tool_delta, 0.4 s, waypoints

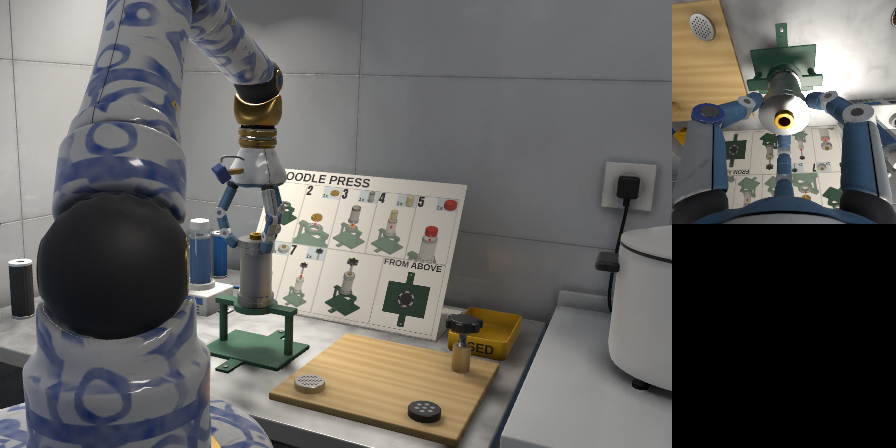R -119 231 1021, 0 100 0, -51 0 86, 55, tips 0 -35 147, 31 18 147, -30 18 147. Base. Camera 1202, 1 19 98, 100 -4 0

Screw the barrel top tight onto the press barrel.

R500500500500500597483t500514495i483490494m516490494 B500500500
